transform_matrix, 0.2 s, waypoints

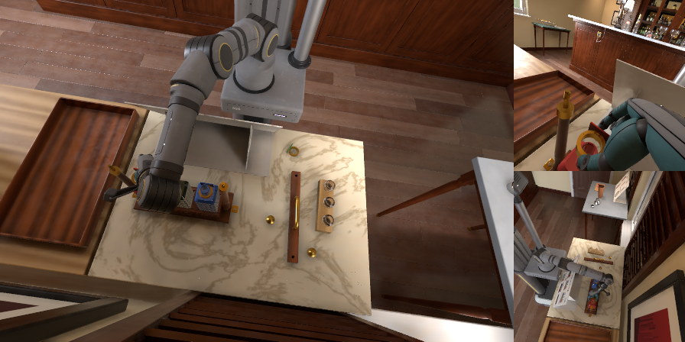R 512 -241 199, 11 -47 -88, -98 -22 -1, 22, tips 13 14 104, 12 62 105, 6 37 53. Base. Camera 705 44 802, -39 2 -92, -13 99 8
matrix: 0.185 -0.977 0.110 0.512 -0.856 -0.215 -0.470 -0.241 0.483 -0.007 -0.876 0.199; gripper: 0.022; thumb: 0.013 0.014 0.104; index: 0.012 0.062 0.105; middle: 0.006 0.037 0.053
base: 0.000 0.000 0.000

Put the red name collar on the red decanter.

matrix: 0.172 -0.981 0.093 0.512 -0.865 -0.196 -0.462 -0.241 0.471 -0.001 -0.882 0.195; gripper: 0.007; thumb: 0.014 0.030 0.101; index: 0.014 0.047 0.102
